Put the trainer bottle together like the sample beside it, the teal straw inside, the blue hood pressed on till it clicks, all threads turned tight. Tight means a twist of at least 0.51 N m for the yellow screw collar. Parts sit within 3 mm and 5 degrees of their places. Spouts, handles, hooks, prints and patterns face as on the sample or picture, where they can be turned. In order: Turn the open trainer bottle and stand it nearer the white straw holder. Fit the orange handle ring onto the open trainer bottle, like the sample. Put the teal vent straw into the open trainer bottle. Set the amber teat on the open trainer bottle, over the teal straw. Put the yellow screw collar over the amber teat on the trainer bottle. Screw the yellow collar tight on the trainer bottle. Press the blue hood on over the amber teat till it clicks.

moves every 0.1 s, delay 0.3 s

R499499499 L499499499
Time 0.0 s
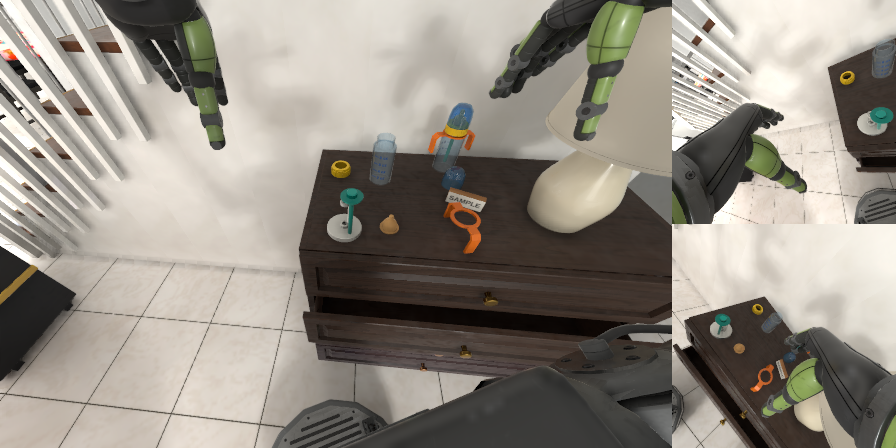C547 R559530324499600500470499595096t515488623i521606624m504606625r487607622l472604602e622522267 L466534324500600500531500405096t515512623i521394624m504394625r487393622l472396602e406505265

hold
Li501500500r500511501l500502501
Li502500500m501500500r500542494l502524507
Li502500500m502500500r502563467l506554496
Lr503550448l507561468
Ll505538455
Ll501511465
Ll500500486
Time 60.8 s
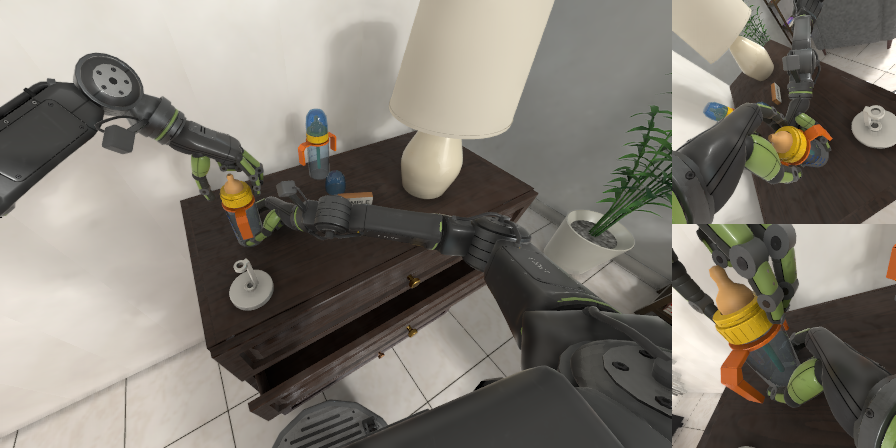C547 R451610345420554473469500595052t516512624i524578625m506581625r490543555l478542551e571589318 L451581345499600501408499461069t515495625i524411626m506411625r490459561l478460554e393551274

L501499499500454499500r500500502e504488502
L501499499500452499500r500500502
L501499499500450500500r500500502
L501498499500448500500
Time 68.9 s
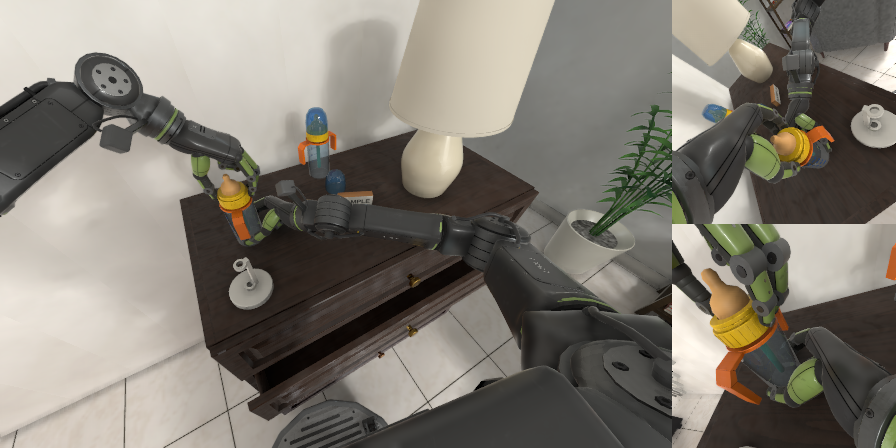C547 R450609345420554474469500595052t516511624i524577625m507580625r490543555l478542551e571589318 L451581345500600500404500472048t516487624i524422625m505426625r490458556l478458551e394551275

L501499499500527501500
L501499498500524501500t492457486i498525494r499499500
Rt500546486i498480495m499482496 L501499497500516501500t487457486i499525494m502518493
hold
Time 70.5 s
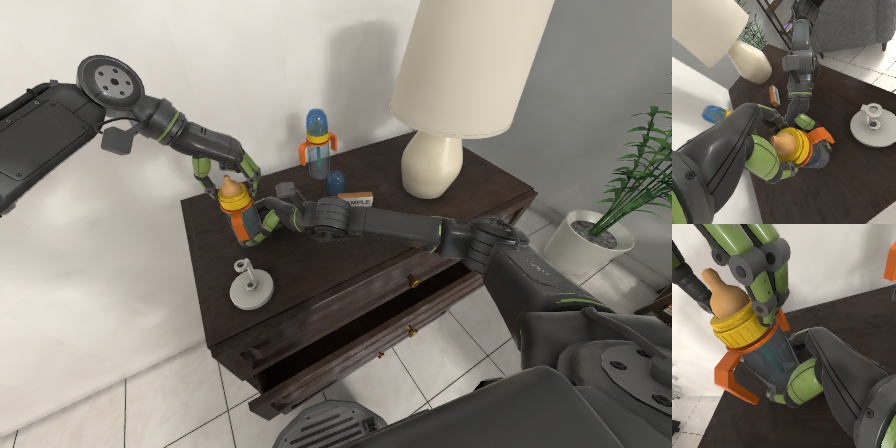C547 R450609345420555475471500596054t518509625i523577624m506579625r490543555l478542551e571591317 L452582345501600501404501472048t511487624i525422625m506425626r489457556l478458551e395550276

Rt498488499i500517500m500514500l500499503 Lt511470495i497514497m498518494
R504498499t498494500i500518499m500509500r500498507l501498505 Lt508491501i499503500m499506499
R509497500500500499500t499501500i500505500r500499503l500499503 Lt505502501i500497500m499499500
R520495501501502497500i500497500r500500502 Lt503503500i500495500m500497500
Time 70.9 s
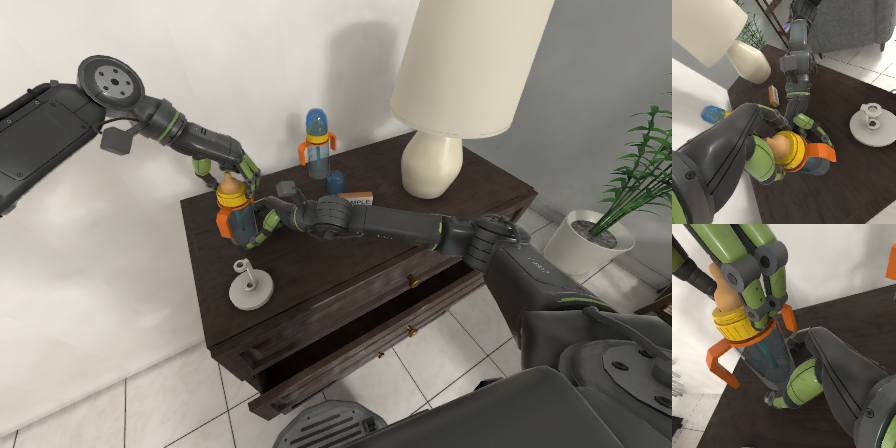C547 R450610345420554474469500595076t516499624i523590625m506591626r490542558l478541552e571589318 L451582344500600500404500474043t492484621i526427625m509424626r489457556l478458551e395550275

R532492502502505495500t500507500i500492501m500495500r500500504l500499504 Lt501504500i500494500m500495500
R539489503503508491500t500507500i501493500 L501495498t510514501i499484500m499484499r500501502l500502504
R539486504503511488500i501494500m500495500 L501491496500499500500t514506502i498493500m498492499r500502506l500501503
R535484506502512486500t500509501i500495501m500496500l501500500 L502485487500496500500t513510502i498488500m498488500r500501504l501502506
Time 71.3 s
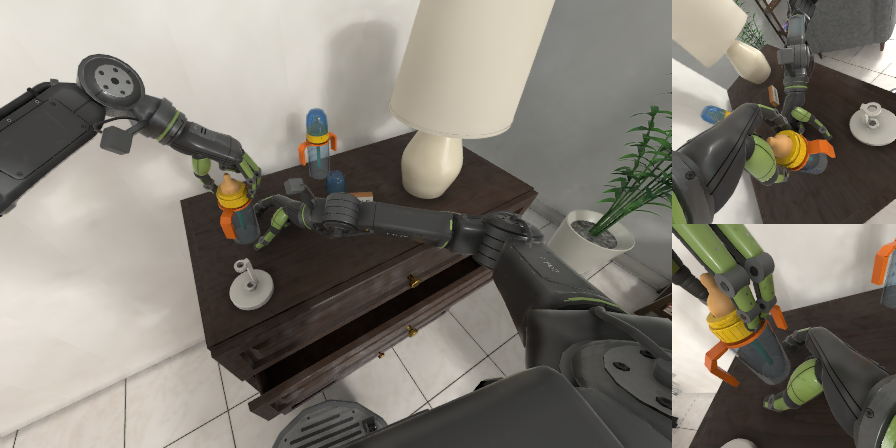C547 R457608346422557476471501596083t515498624i523597625m506596625r490541562l478540556e575588317 L451582345500600500403500474051t497488622i526422625m508421626r489457556l478458551e395550275

R532484510502512485500t500501500i500498500m501499500l501500500 L501481476500492500500t508504501i498494500m499495500l501500503
R528484513502512485500 L494486463500487500500t504503501r500500502l500500503
R525484515501512485500 L487495453500484500500t503500500l500500502
R523484518500512485500 L479505454500482500500r500500502e466499452
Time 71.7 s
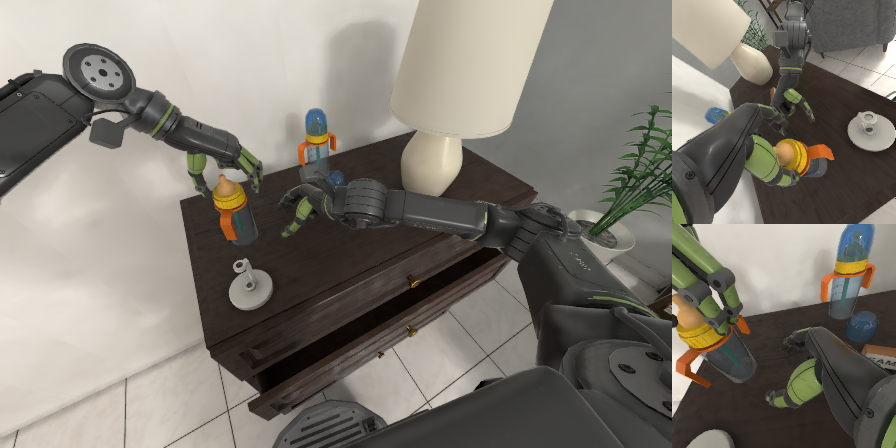C547 R474603349431571491488501599067t515507625i524589626m506589625r490541566l479539559e585581316 L452577341500600500405500470076t511500624i525409626m507408626r490459561l478460556e393549274

R521484520499512485500e490478511 L472511461500481499500r500500502
R520485523499512486500 L467515472500481499500r500500502l501500501
R518485526498512486500 L465517483499482500500
R517488527497513485500 L470519496499485500500r500500502
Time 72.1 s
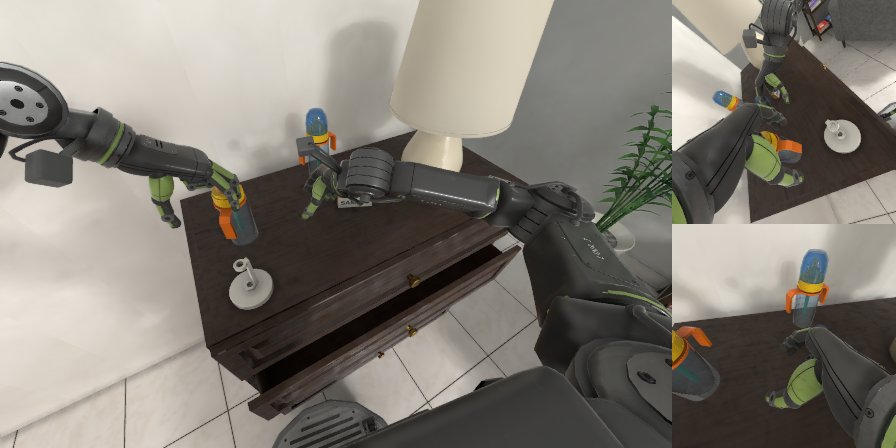C547 R486597358448585503507501600070t515505624i524589625m507590625r490541566l479539560e585572319 L445576323499600501415500447080t514501624i524406626m507406625r490459563l478460558e380547257

R515488528497513486500 L478517505500489500500l500501501
R513490529496512486500 L488512506500494501500r500501501
R511492530496512486500 L496506503
R507495530495512487500 L500502500500500500500
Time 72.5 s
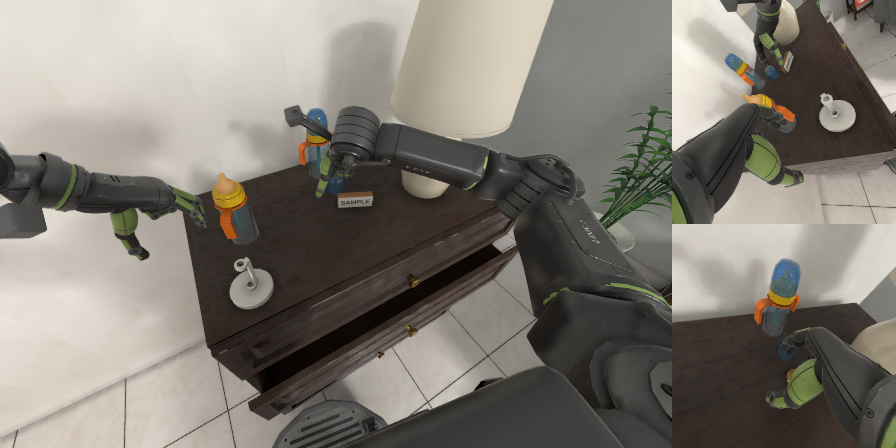C547 R495591370469595508526501597070t515505624i524589625m507590625r490541566l479539560e578564324 L431584318500600501431501427080t515501624i524406626m506406625r490459565l479460559e372550240

R504500529495512488500
R501508524496510489500
R499514518497507492500
R499512509498504496500
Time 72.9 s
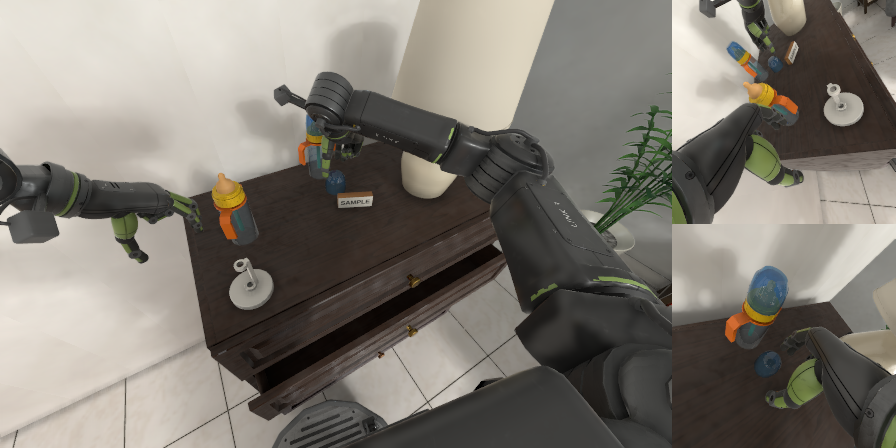C547 R499589383490599504543501590070t515505624i524589625m507590625r490541566l479539560e565557328 L429587319500600500434500425080t515501624i524406626m507406625r490460566l478461560e371552239

R500507502 L502498499
hold
R502500499
hold
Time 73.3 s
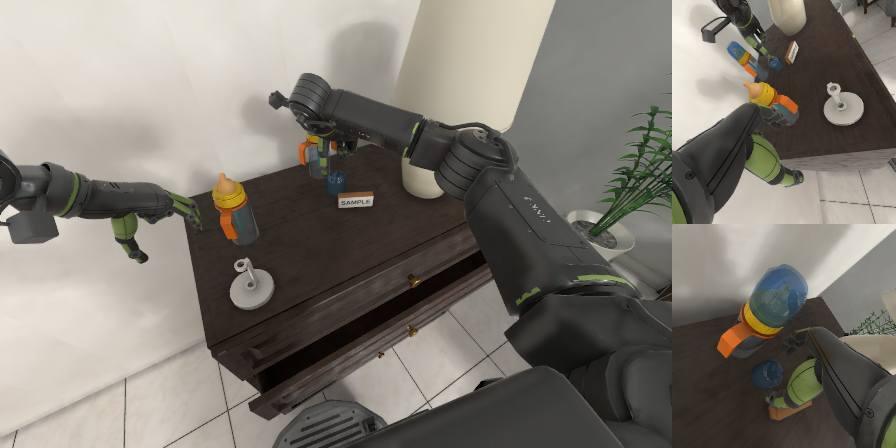C547 R499594390500600499552501586070t515505624i524589625m507590625r490541566l479539560e553555329 L429587319500600500434500425080t515501624i524406626m507406625r490460566l478461560e372552238

hold
hold
hold
hold
R502499499
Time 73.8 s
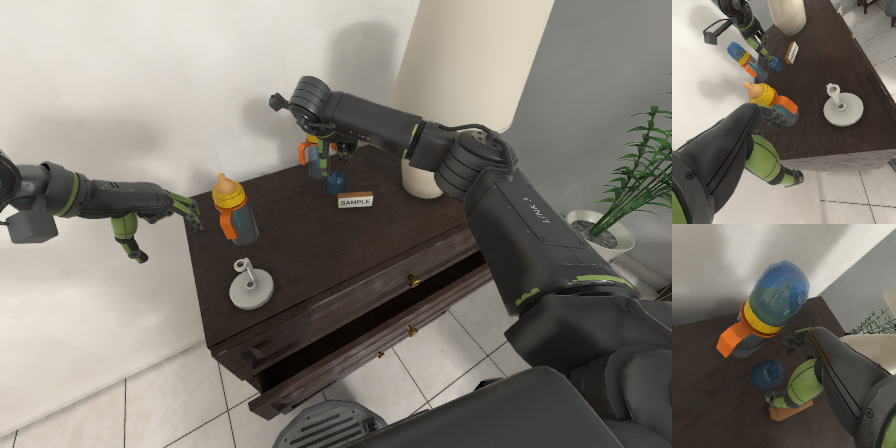C547 R499595390500600500552500586070t515505624i524589625m507590625r490541566l479539560e553556329 L429587319500600500434500425080t515501624i524406626m507406625r490460566l478461560e371551239

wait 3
R502507499
R503516499
R504522499
R504523499500501499500
R503519499
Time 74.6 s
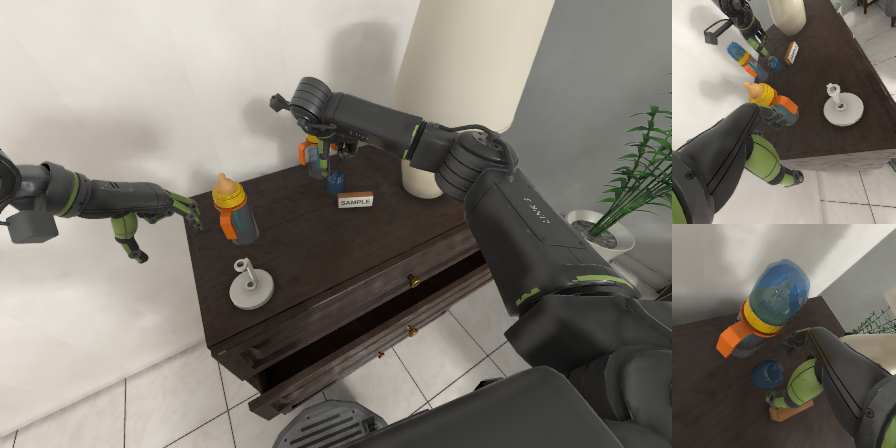C547 R500596390500600500552500586070t515505624i524589625m507590625r490541566l479539560e554556329 L429587319500600500434500425080t515501624i524406626m507406625r490460566l478461560e371552239

R501515499501500500500t500506500i500494500m500495500
R501509499 L501499499
R501505499t500506500i500494500m500495500
Rt500505500i500495500m500495500
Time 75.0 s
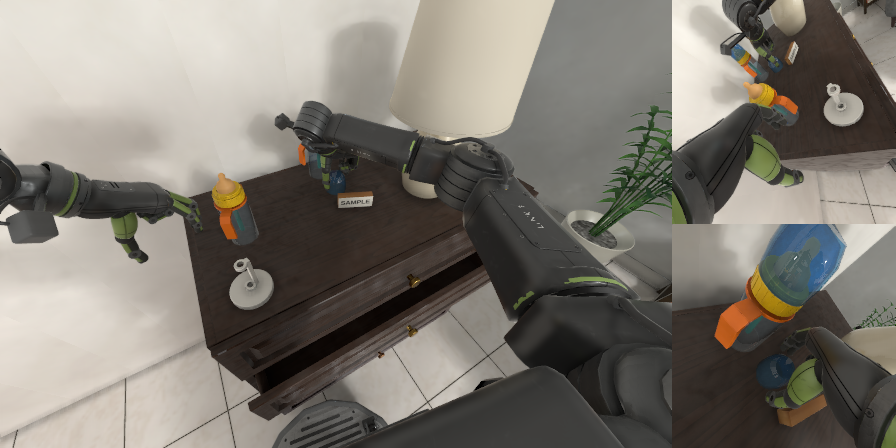C547 R501606390501600500552500585070t515505624i524589625m507590625r490541566l479539560e554561329 L429587319500600500434500425080t515501624i524406626m507406625r490460566l478461560e371551239

Rt500505500i500495500m500495500
Rt500504500i500495500m500495500
Rt500499500i499500500m500495500
Rt500501500i500499500m499500500
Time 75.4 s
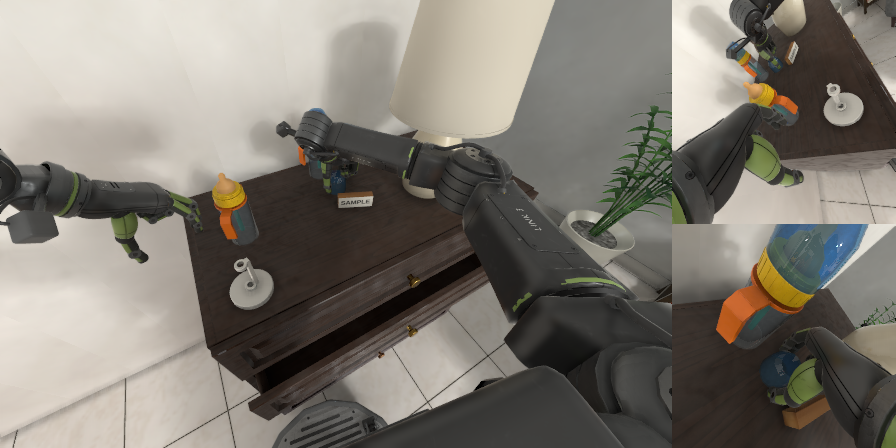C547 R501609390501600500552499585057t515511624i524582625m507584625r490541566l479539560e555562329 L429587319500600500434500425080t515501624i524406626m507406625r490460566l478461560e371552239

Rt500507500i500498500m500499500r500500499l500501499
Rt500511499i500496500m500498499r500500497l500500497
Rm500497499
Ri499494499m500495499r500500497l501500497
Rr500500497l501501497
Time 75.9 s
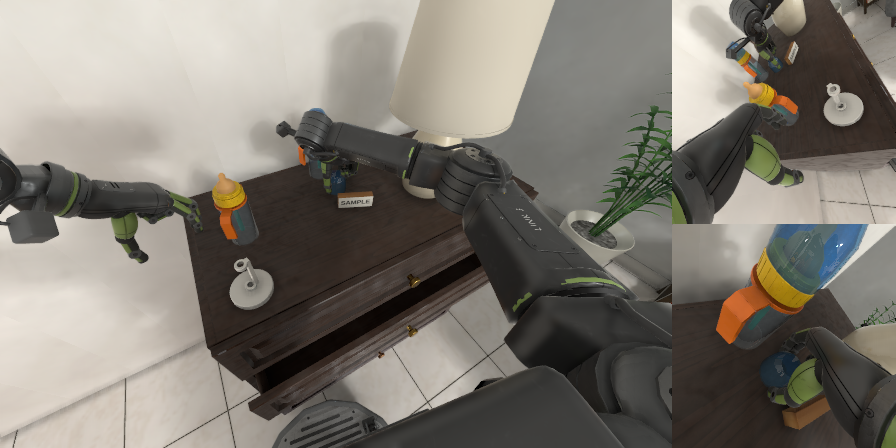C547 R501609390501600500552499585054t515512624i524580625m506580625r490541566l479539559e555562329 L429587319500600500434500425080t515501624i524406626m507406625r490460566l478461560e371552239

Ri499494500
R501497499r500500497l500500498
R500493498500499500500l500500498
R498483496500496500500t501509500r499501497l500500498
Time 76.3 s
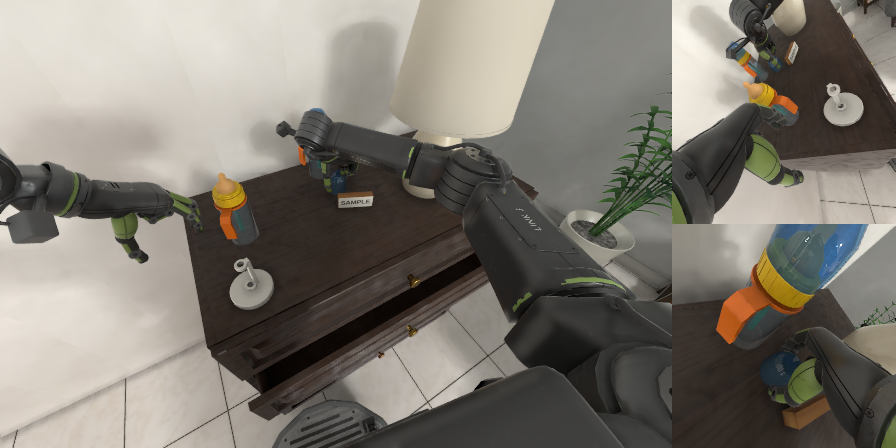C547 R501609390501600500552499585051t515513624i524580625m506580625r490540562l479539555e555562329 L429587319500600500434500425080t515501624i524406626m507406625r490460566l478461560e371552239

R495474493500492500500
R487467486500488500500
R479464479500484500500r500501498l500501499
R474463474500483500500e495486501
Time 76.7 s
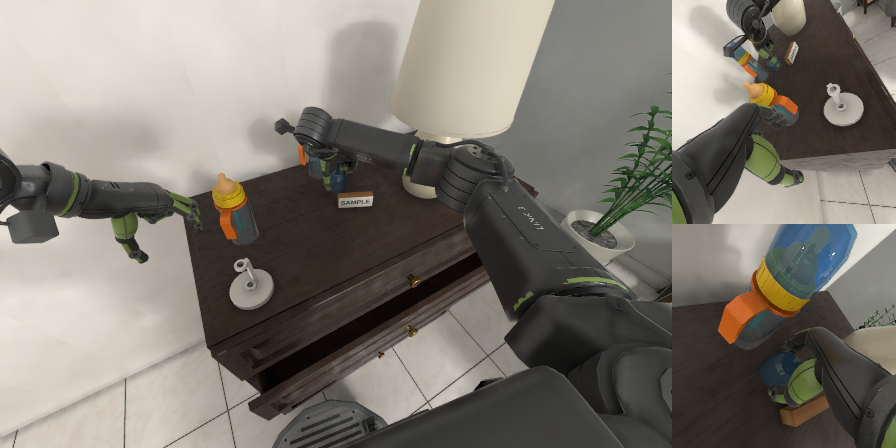C547 R500606389501600500550499587051t515513624i523580626m506579625r490541559l479540553e555561329 L429587319500600500434500425080t515501624i524406626m507406625r490460566l478461560e371551239

R471464472499483500500e489488501
R468465471499484500500
R467465470500484501500r500501499l500501500
R468468469500484500500
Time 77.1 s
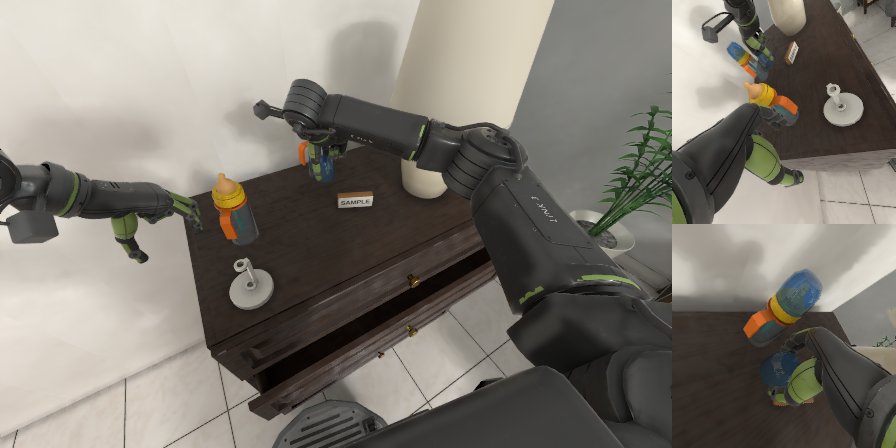C547 R491591381501600501530499596051t515513625i523580626m506579625r490542556l479541551e556554329 L429587319500600500434500425080t515501624i524406626m507406625r490460566l478461560e371551239

R468468469500484500500
R467468469500484500500
R467469469499483500500
R466471469499482501500e480477493
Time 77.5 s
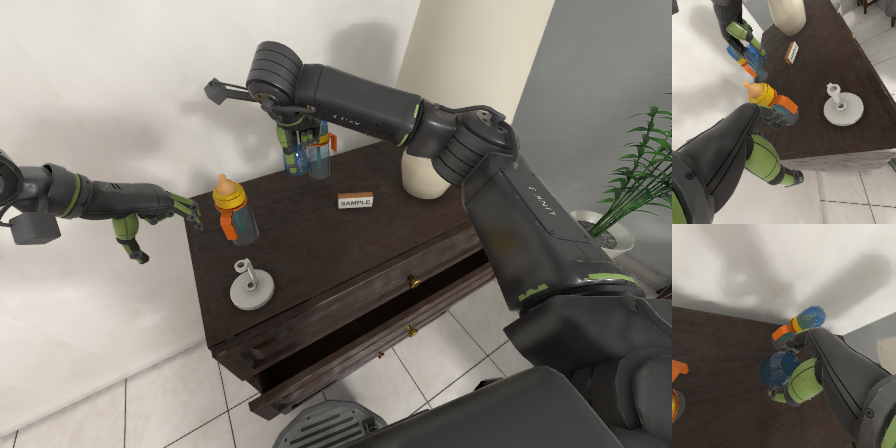C547 R477577368501600500505500600051t515513625i523580626m506579625r490543556l478541551e549548329 L429588319500600500434500425080t515501624i524406626m507406625r490460566l478461560e372552239

R467474469500482501500e481478492
R472480472500483500500
R477488477500483500500
R485502485500486501500
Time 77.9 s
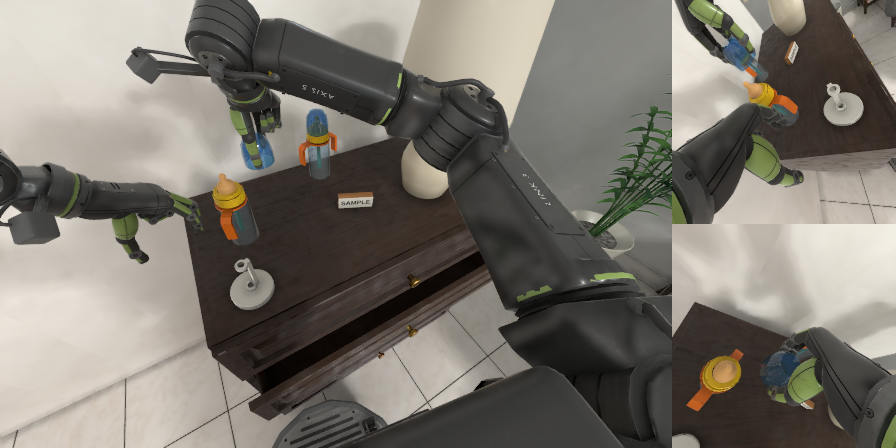C547 R461563355501600500479500598051t515513625i523580626m506579625r490543556l478542551e540538327 L429587319500600500434500425080t515501624i524406626m507406625r490460566l478461560e372552239

R493511492500491501500
R499511497
R502505499
R502501499
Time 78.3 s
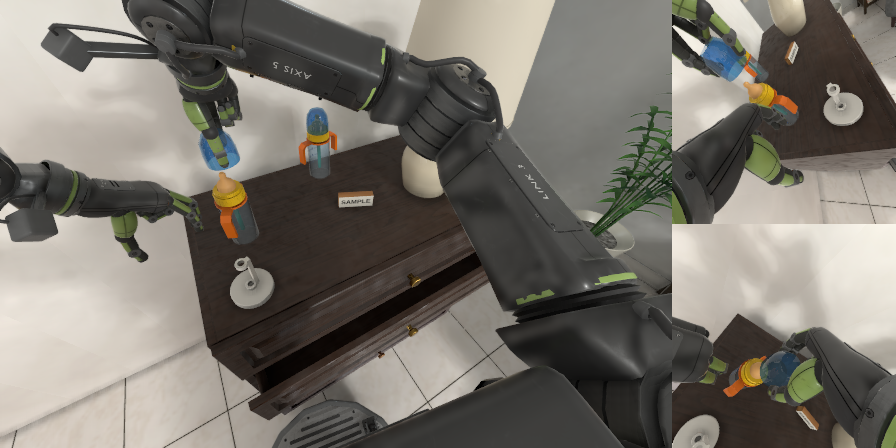C547 R450558345501600501455500589051t515513625i523580626m506579625r490543556l478542551e535534325 L429587319500600500434500425080t515501624i524406626m507406625r490460566l478461560e372551239

hold
hold
hold
hold
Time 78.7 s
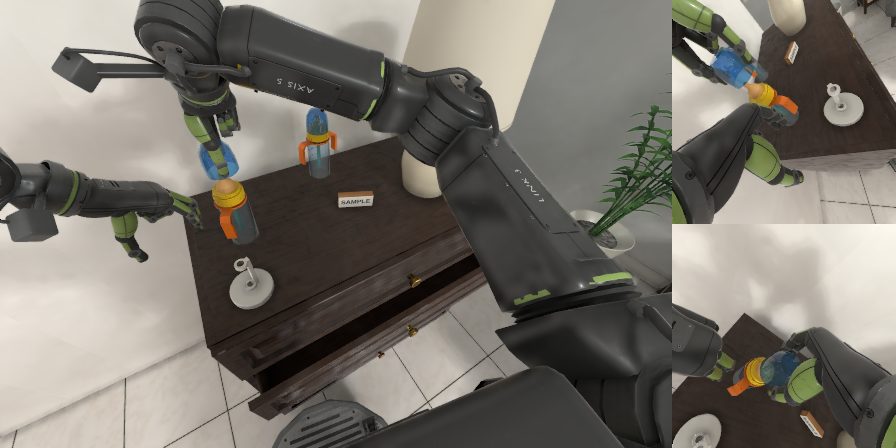C547 R450561344501600500452500588051t515513625i523580626m506579625r490543556l478542551e535536326 L429587319500600500434500425080t515501624i524406626m507406625r490460566l478461560e372551239

R496503501502499500500
R492507502505499499500
R494512500507500498500
R497515497508500498500
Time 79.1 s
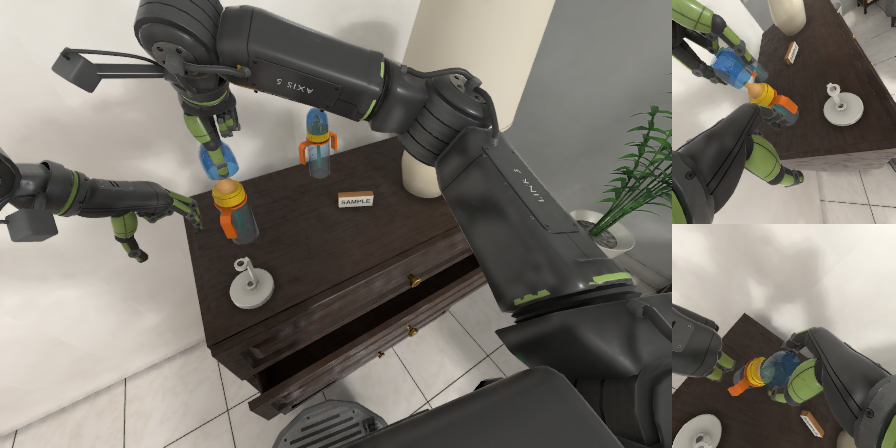C547 R449562344501600501452500588051t515513625i523580626m506579625r490543556l478542551e535537326 L429587319500600500434500425080t515501624i524406626m507406625r490460566l478461560e372551239

R500514495508500498500
R501510495507500498500
R501506497504500499500
R501503499
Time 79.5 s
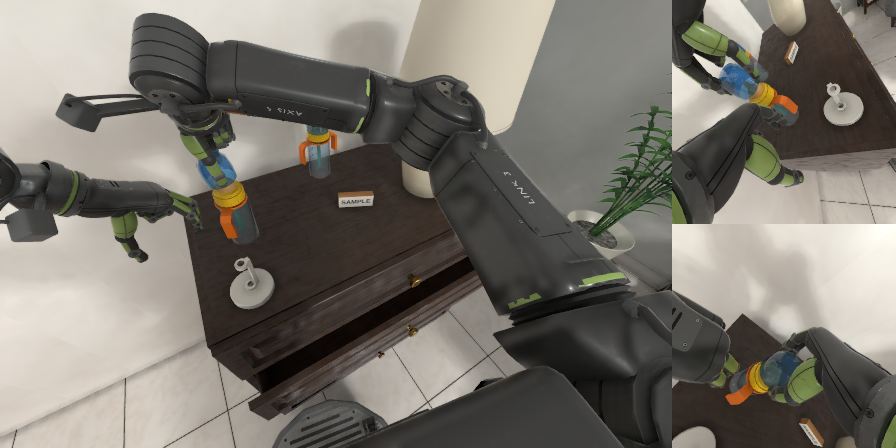C547 R447568344504599511452492587051t515513625i523580626m506579625r490543556l478542551e533538325 L429587319500600500434500425080t515501624i524406626m507406625r490460566l478461560e372551239

R502500500
hold
hold
hold
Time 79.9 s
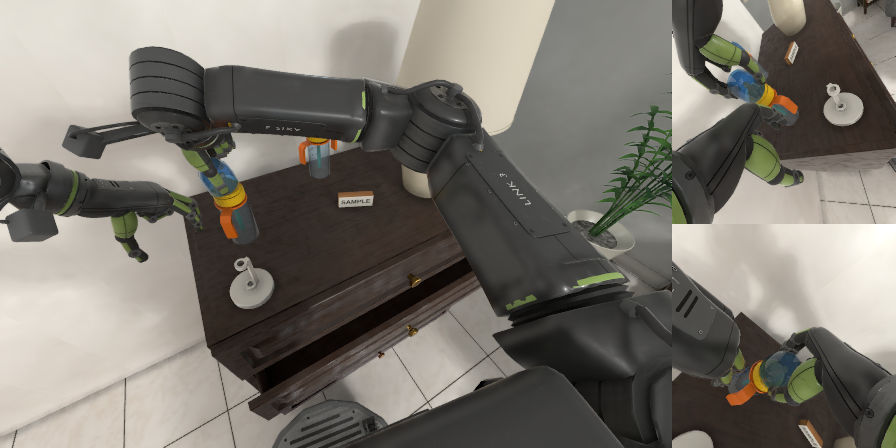C547 R446570344505599516451488587052t515513625i523580626m506579625r490543556l478542551e532539325 L429587319500600500434500425080t515501624i524406626m507406625r490460566l478461560e372551239

R502501499501500500500
R503504500
R503504502
R503502504499500500500
R503501505494500501500
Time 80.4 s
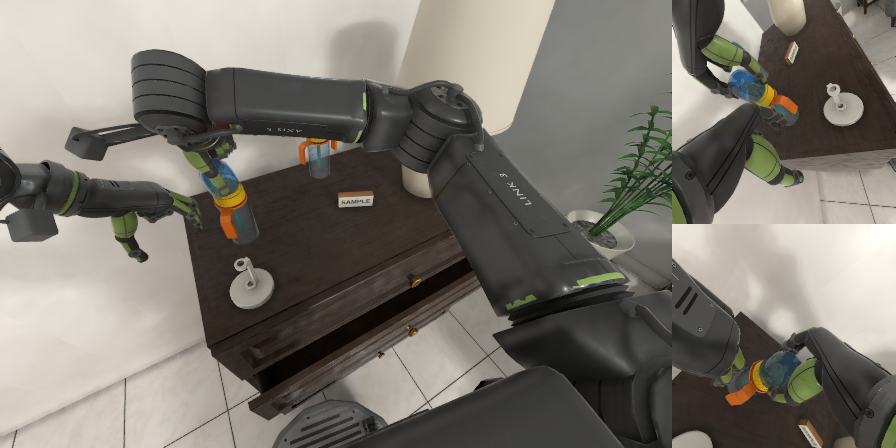C547 R447571344505598517451488587052t515513625i523580626m506579625r490543556l478542551e532539325 L429587319500600500434500425080t515501624i524406626m507406625r490460566l478461560e372551239

R503502504490500503500
R503502502490500504500t499509499m500497500
R502501501491500503500
R501501500495500502500
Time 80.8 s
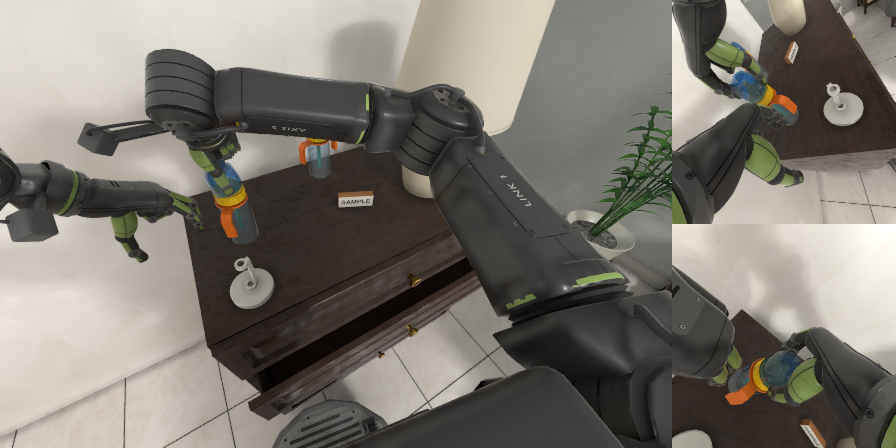C547 R447573346504599511452492587052t515513625i523580626m506579625r490543556l478542551e533540326 L429587319500600500434500425080t515501624i524406626m507406625r490460566l478461560e372551239

R501501499
hold
R502500499
Rt501510499
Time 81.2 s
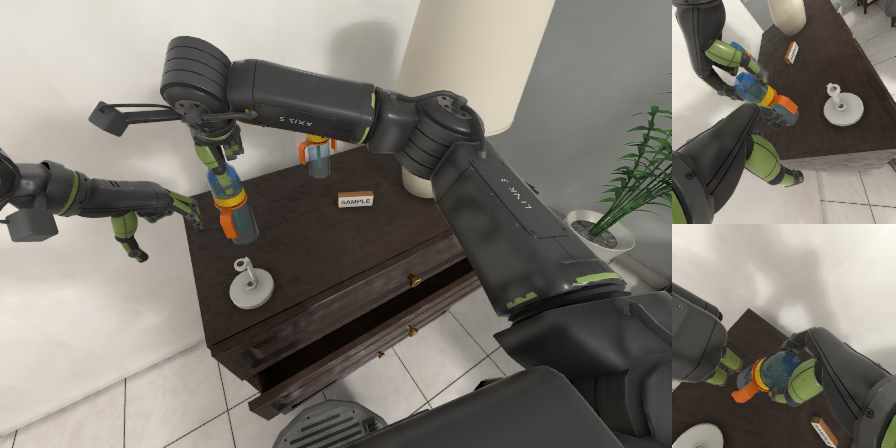C547 R447574346500600500452500588052t514513624i523580626m506580626r490543556l478542551e535543327 L429587319500600500434500425080t515501624i524406626m507406625r490460566l478461560e372551239

hold
Rt502514498i499493499m500494499r500500501
Rt503527495i499486498m500488497r500500502l501500501
R501502499t504541487i498478495m499480494
R501504499t504544486i498476495m499479494r499500500
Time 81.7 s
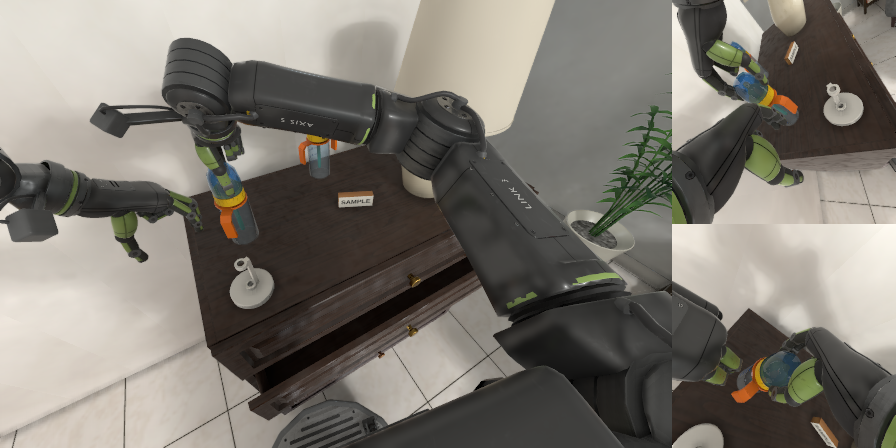C547 R448574346500600501452499588052t514513624i523580626m506580626r490543556l478542551e535543327 L429587319500600500434500425080t515501624i524406626m507406625r490460566l478461560e372551239

R501507499t505545485i498475495m499478494l500500499
R502511500t505544485
R502514500r500501499
R501516500i498476495m500478493
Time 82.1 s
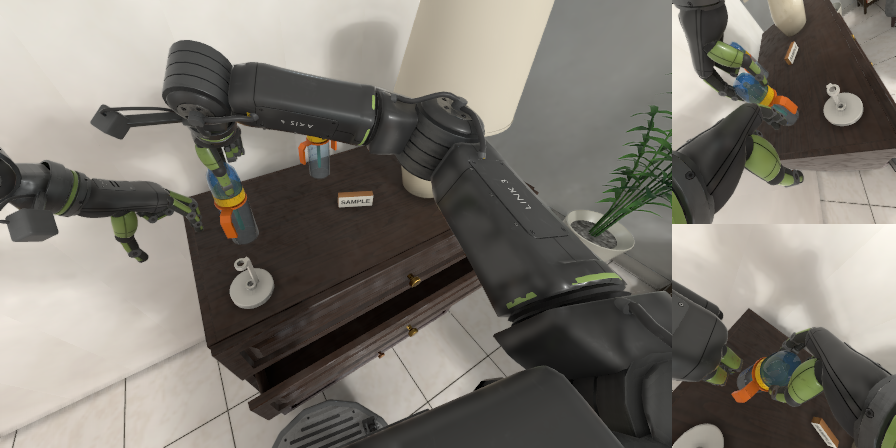C547 R447574346500600501452499588049t514515624i524579625m506579625r490543557l479542552e535543327 L429587319500600500434500425080t515501624i524406626m507406625r490460566l478461560e372551239

R501516500
R501516500
hold
hold
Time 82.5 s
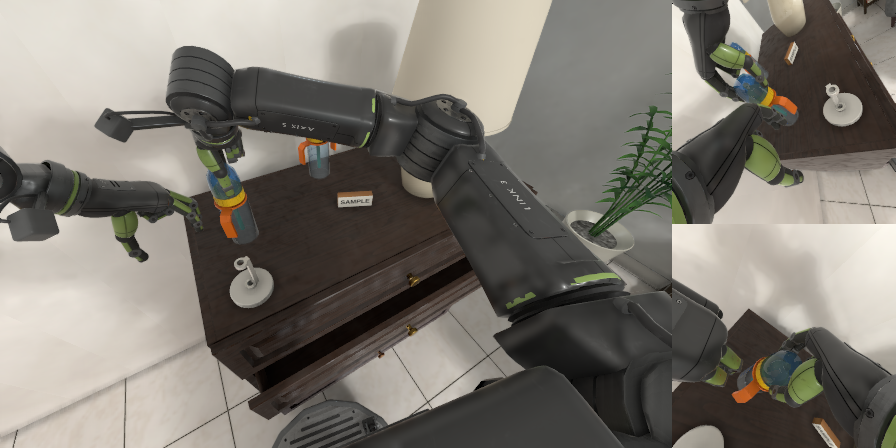C547 R447575347499600502452498588049t514515624i524579625m506579625r490543556l478542551e535544328 L429587320500600501434500425080t515501624i524406626m507406625r490460566l478461560e371552240

R501509500
R501502500
R501497500499500499500
R502493499
R502491498
R502491498
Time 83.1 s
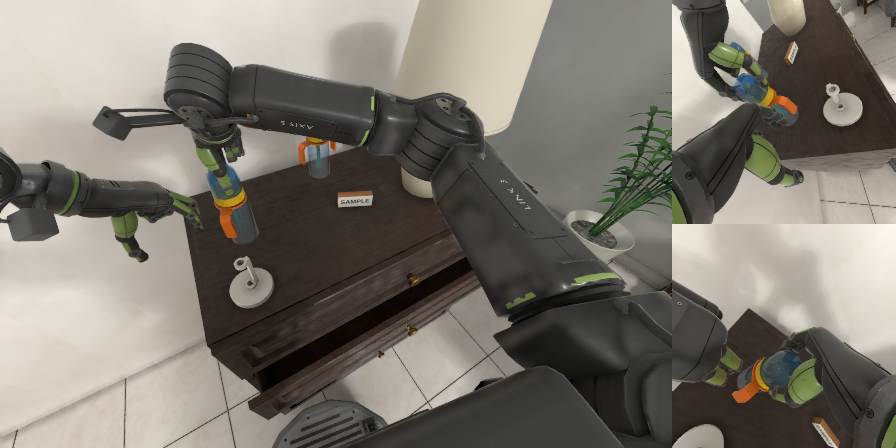C547 R447575346500600501452499588049t515514624i524579625m506578625r490543556l478542551e535543327 L429587319500600500434500425080t515501624i524406626m507406625r490460566l478461560e371552240

hold
hold
hold
hold
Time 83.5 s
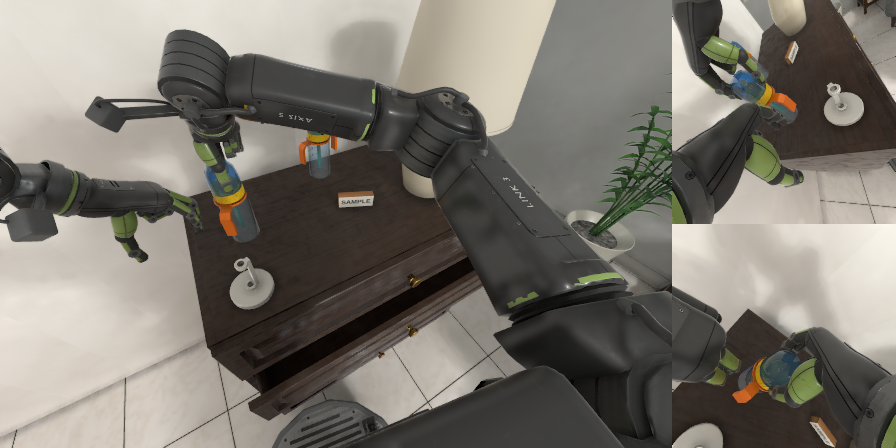C547 R448572346501600500452500588049t515514624i525579625m506578625r490543556l478542551e535541326 L429587319500600500434500425080t515501624i524406626m507406625r490460566l478461560e372551239

hold
R502501499
R502504499
R502505499e499508501
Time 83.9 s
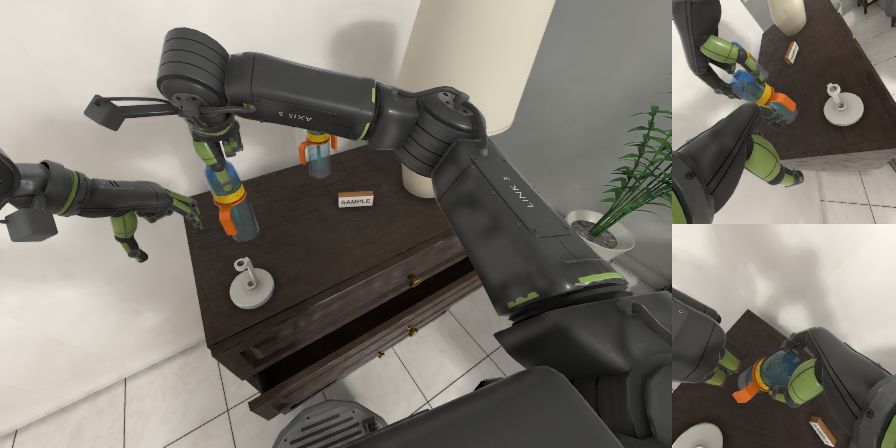C547 R447572346500600500452500588049t515514624i525579625m506578625r490543556l478542551e535541326 L429587319500600500434500425080t515501624i524406626m507406625r490460566l478461560e372551239

R501503499t503535491i498482497m499484496
Rt501512499i499494500m500494499
Rt500499500i500501500m500501500
Rt500497500i500503500m500503500
